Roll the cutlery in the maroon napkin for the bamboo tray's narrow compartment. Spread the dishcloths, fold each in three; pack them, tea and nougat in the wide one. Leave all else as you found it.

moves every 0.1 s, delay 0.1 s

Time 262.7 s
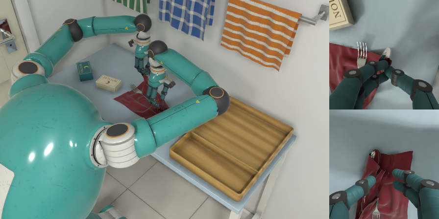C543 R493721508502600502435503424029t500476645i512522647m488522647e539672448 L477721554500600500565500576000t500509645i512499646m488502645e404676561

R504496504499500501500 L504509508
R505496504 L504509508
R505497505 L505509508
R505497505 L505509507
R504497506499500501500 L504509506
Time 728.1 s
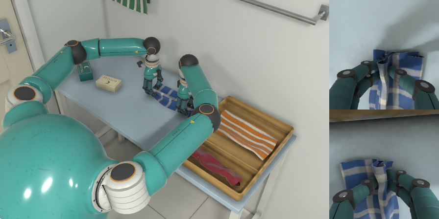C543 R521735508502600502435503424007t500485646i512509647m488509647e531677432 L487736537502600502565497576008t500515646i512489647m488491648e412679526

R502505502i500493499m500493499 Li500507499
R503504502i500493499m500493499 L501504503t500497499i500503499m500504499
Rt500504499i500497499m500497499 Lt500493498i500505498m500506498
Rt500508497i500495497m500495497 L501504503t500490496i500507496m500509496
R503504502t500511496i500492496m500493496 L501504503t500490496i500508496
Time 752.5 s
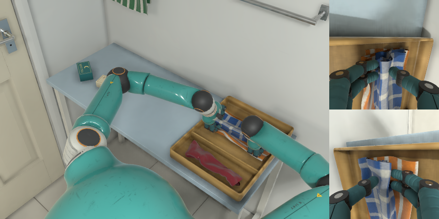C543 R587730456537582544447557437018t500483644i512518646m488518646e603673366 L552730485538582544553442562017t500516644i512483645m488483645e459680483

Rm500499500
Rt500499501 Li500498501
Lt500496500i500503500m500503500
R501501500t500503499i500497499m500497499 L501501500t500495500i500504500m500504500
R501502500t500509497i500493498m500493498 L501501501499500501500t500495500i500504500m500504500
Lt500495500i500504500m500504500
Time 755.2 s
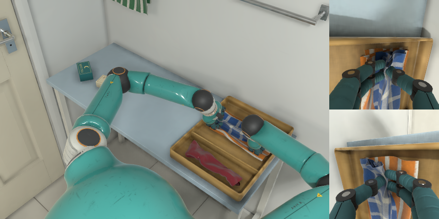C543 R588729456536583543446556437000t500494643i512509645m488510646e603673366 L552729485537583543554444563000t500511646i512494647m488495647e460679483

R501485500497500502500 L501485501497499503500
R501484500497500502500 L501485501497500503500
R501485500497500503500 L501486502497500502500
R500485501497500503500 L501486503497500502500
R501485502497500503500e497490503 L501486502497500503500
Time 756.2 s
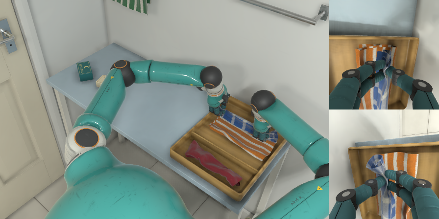C543 R588714457529590533442544432000t500494643i512509645m488510646e601664368 L553714487529590533558456568000t500511646i512495647m488495647e464670481

L500498501
R500499500
hold
hold
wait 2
R503500503 L502500503
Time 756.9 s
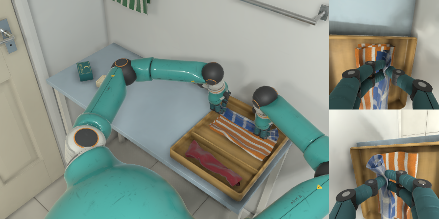C543 R588712457528590532441543431000t500494643i512509645m488510646e601663369 L554713487528590532559457569000t500511646i512495647m488495647e465669481

R505500506 L505500506
R507501508 L508501508500500501500
R508502510 L509501509
R509502510500500501500 L508501510
R508502510 L508502510
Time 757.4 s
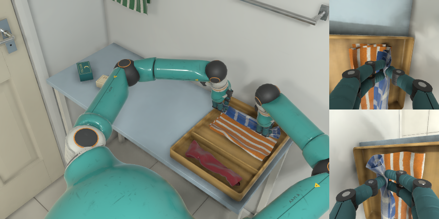C543 R591712461528590532441543431000t500494643i512509645m488510646e599664371 L557713490527591532559458569000t500511646i512495647m488495647e468670480

R507502509 L508502509
R508503508 L508503508
R508506509 L508505508
R507508509 L507508509
R505509506 L504510506
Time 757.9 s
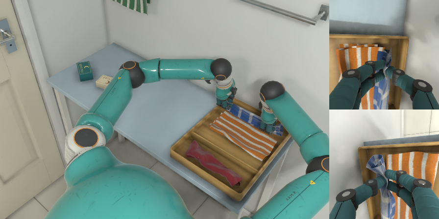C543 R596714466527591532441542431000t500494643i512509645m488510646e597666374 L561715495527591532559458569000t500511646i512495647m488495647e472671479

R502510502502500499500 L502511503501500499500
R499512498503500497500 L499511499503500498500
R496512496503500497500 L496511496504500497500
R495511494503500497500 L494511494503500497500
R494509493503500497500 L494510493503500497500
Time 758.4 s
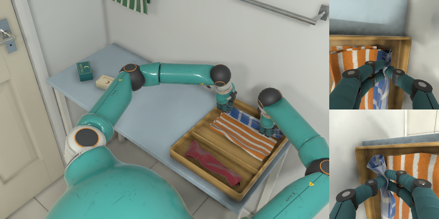C543 R596720467530589535442546433000t500494643i512509645m488510646e598669374 L562721496529589535558454567000t500511646i512495647m488495647e470674480

R493508492503500498500 L494509492503500497500
R493508491503500498500 L493509491503500497500
R493508491503500497500 L492507491503500498500
R492508491503500497500 L492507491502500498500
R493507491503500498500 L492508491502500498500
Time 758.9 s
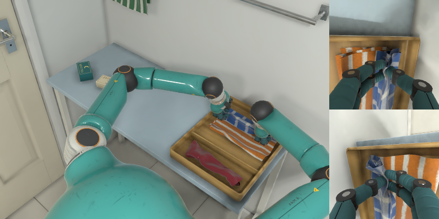C543 R593725463535585540445553436000t500494643i512509645m488510646e601671369 L558725492534585541556447564000t500511646i512495647m488495647e465677481

R493507491502500498500 L492507491503500498500
R492507491502500498500 L492506491503500498500
R492506491503500498500 L492506491502500498500
R493505491503500498500 L493506492502500498500
R494505492502500498500e502499497 L494505493502500498500e495500501
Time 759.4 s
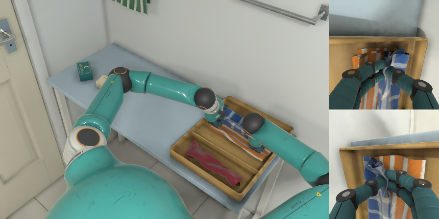C543 R588728458538581545447559439000t500494643i512509645m488510646e603673366 L554729487538581544553442561000t500511646i512495647m488495647e460679482

R495504494 L495504494
R496502497501500499500 L497502496501500499500
R498501498 L498501498
hold
hold
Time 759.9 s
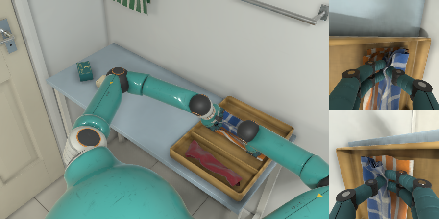C543 R586730455540579547449562440000t500494643i512509645m488510646e604673365 L552731484540579547552439560000t500511646i512495647m488495647e459680483

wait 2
Rt500506498i500494498m500493497 Lt500486494i500510495m500510495
Rt500499500i500499500m500498499 L500499500t500494497i500502498m500502498
R500499500t500492502i500505501m500504500 Lt500503499i500493499m500493499
Rt500490502i500507501m500506501 L500499500t500506499i500490499m500490499
R500499500t500490502i500507501m500507501 Lt500507500i500490500m500490500
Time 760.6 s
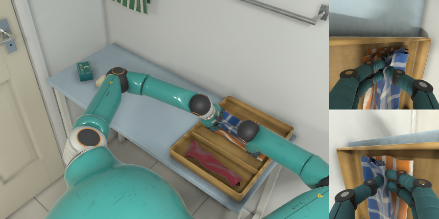C543 R586730455540579547449562440005t500489644i512511646m488511646e604673365 L551730484540579546552439560004t500512645i512491647m488491646e459680483

Rt500495501i500504501m500504501 Li500493500
Ri500501500 Lt500502500i500497500m500498500
hold
Li500501500m500501500
R499499499 L499499499
R498498498 L499498498
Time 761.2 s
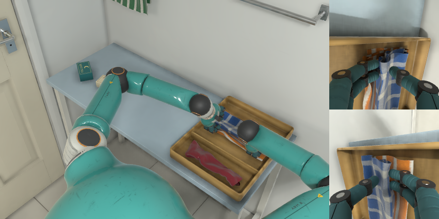C543 R586730455540579547449562440016t500483645i512516647m488516647e604673365 L551730484540579546552439560017t500518645i512484646m488484646e459679483

L499498499
hold
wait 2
Rt500505500i500495500m500495500 Lt500496500i500504500m500505500
hold
Rt500505500i500495500m500494500 Lt500496500i500505500
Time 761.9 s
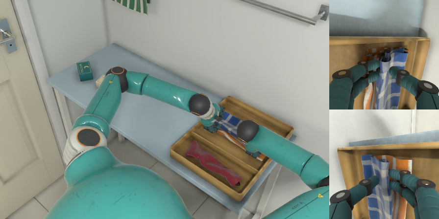C543 R586729454540579547449562440015t500483645i512515647m488515647e604672365 L551730484540579546552439560015t500517645i512485646m488485646e458679483

Rt500505500i500495500m500494500 Lt500496500i500505500m500505500
Rt500505500i500495500m500494500 Lt500496500i500505500m500505500
Rt500505500i500495500m500494500 Lt500495500i500505500m500505500
Rt500505500i500495500m500494500 Lt500495500i500507499m500505500
Rt500506500i500494500m500493499 Lt500495500i500506500m500505500
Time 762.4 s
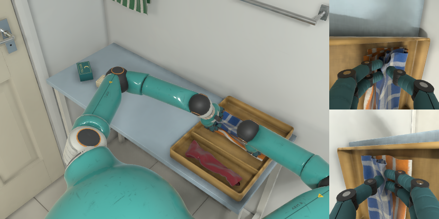C543 R586729454540579547449562440000t500491646i512508647m488508647e604672365 L551730484540579546552439560003t500511646i512491647m488492647e458679483

Rt500507499i500493499 Lt500495500i500506500m500506500
Rt500505498i500495498 Lt500494499i500506499m500506499
Rt500511495i500491496m500489496 Lt500493499i500505499
Rt500516492i500487494m500485493 Lt500492497i500506498m500507497
Rt500518492i500486494m500484493 Lt500487494i500510496m500511495
Ri500487494m500485493 Lt500483491i500514493m500515493
hold
Rt500517491
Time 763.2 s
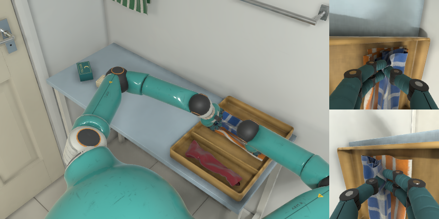C543 R586729454540579547449562440000t500492647i512505648m488505648e604672365 L551730484540579546552439560000t500507647i512497647m488495648e458679483

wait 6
R500496500499500501500 L500496500499500501500
R500492500498500502500 L500492500498500502500
R501487500497500502500 L501488501497499502500
R501485501496500503500 L501485501497499503500
R501484501496500504500 L501484501497500503500
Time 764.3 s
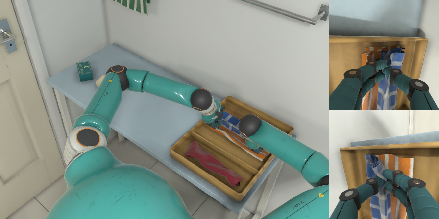C543 R586725454538581544447558438000t500492647i512505648m488505648e604671365 L551726484537582544553442562000t500507647i512497647m488495648e459677483

R501484501496500504500 L502484502496500503500
R503484502496500503500 L502484503496500504500
R503485503496500503500 L502485503496500504500
R503484504496500503500 L503484503496500503500
R503485504496500503500 L503485504496500503500
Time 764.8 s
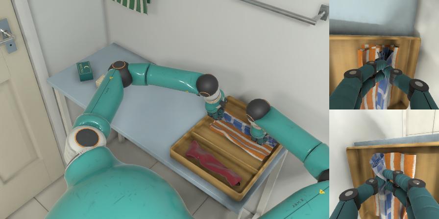C543 R587717455532587538443549434000t500492647i512505648m488505648e603666366 L552717485532587538556451566000t500507647i512497647m488495648e462672482

R503486504497500503500 L503486504497500503500
R503488504497500503500 L503488504498500503500
R503491503 L503490503498500502500
R502493502499500501500 L502493502498500501500
R501496501499500501500 L501497501
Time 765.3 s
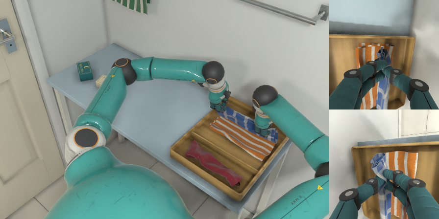C543 R588710457528590533441543431000t500492647i512505648m488505648e601663368 L554711487527590533559457569000t500507647i512497647m488495648e465669481

hold
hold
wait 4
R499490499 L499490500
R498479498e497486500 L498479499
R497469497e498489499 L497469497e500481497
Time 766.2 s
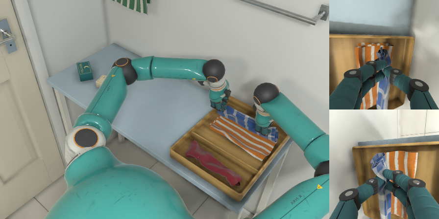C543 R588708457527591532441542431000t500492647i512505648m488505648e600662369 L554709487527591532559458569000t500507647i512497647m488495648e465668481

R497463496e496480497 L496463496
R496461495e494476498 L496460495
R495459494 L495460494
R494459494 L494459494
R494460494 L494460493
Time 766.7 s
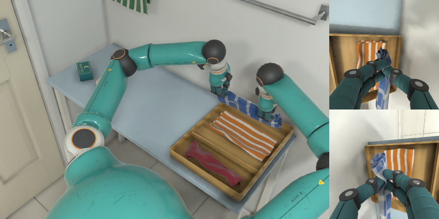C543 R586688455527591532441542431000t500492647i512505648m488505648e598651368 L552689484528591532559458569000t500507647i512497647m488495648e466658479

R494464494 L494464493
R495468494 L495468493
R495475494 L496475494
R497483496 L497483496
R498491498 L498492498
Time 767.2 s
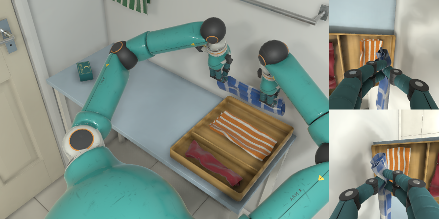C543 R583669451528591532441542431000t500492647i512505648m488505648e594643367 L548670481528591532559458569000t500507647i512497647m488495648e467649476

hold
hold
hold
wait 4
R499457498 L498457498
R497414495501500500500 L496414495
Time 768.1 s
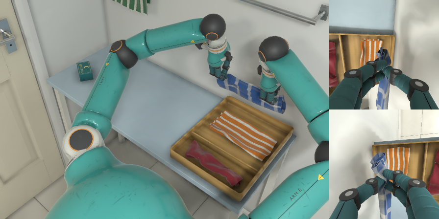C543 R583666451528591531441542431000t500492647i512505648m488506648e594642367 L548666480527591532559458569000t500507647i512497647m488495648e467648475

R494441493 L494440492e506461478
R497522496 L497521496e487500505
R502571502 L501571503e480529522
R503530503 L502531503
R500456499 L500456500
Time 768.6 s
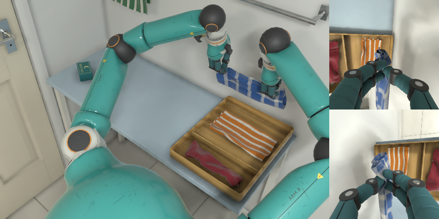C543 R582662449528591532441542431000t500492647i512505648m488506648e592638367 L547663479527591532559458569000t500507647i512497647m488495648e466641473

R496432496 L497432496
R498495498e498495498 L498494497
R502562502 L502562502
R504573503 L503573504
R501534500 L500534501
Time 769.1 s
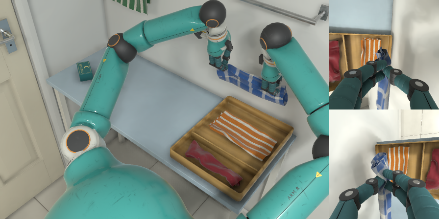C543 R581661449528590532441543431000t500492647i512505648m488505648e591636367 L547661479527591532559458569000t500507647i512497647m488495648e466640472

R498503497t500517492
L498497498
hold
hold
R500500500
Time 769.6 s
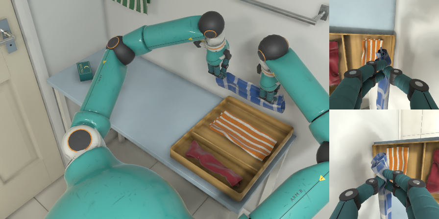C543 R581665449528590533441543431000t500492647i512505648m488505648e594640366 L547665478528591532559458569000t500507647i512497647m488495648e465643474

hold
hold
hold
hold
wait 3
R503507503 L503507503
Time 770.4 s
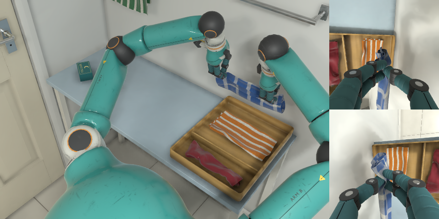C543 R581665449528590533441543431000t500492647i512505648m488505648e594640366 L547665478527591532559458569000t500507647i512497647m488495648e465644474

R505515507 L506515507
R508523510 L508523510
R510527512 L510527512
R511529512 L510529512
R511529512500500500500 L510530512
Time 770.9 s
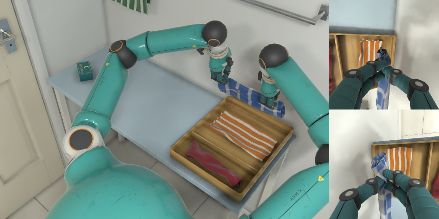C543 R585675454528590532441543431000t500492647i512505648m488505648e595645368 L551676483527591532559458569000t500507647i512497647m488495648e466648476

R509529511 L510530512
R509530511 L510529512
R510530512 L510529512
R510530512500500500500 L510530512
R510530511 L510531512e503513502
